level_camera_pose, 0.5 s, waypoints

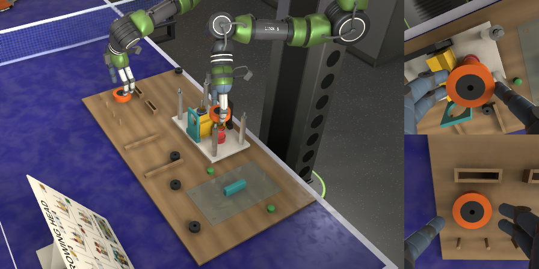R -256 842 1201, 0 100 0, 62 0 -78, 70, tips 0 -44 146, 12 43 146, -12 43 147. L 69 767 975, 1 100 0, 11 0 -99, 54, tips 0 35 145, 12 -36 146, -12 -36 146. Base. Camera 901, 1 66 75, 100 -2 0
R436710550500600500562500422070t500500500i500500500m500500500 L517692494501600500511500401054t500500500i500500500m500500500 B500500500

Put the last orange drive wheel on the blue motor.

R436714550500600500562500422070 L518693494501600501512501401039t500493499i500507499m500507499
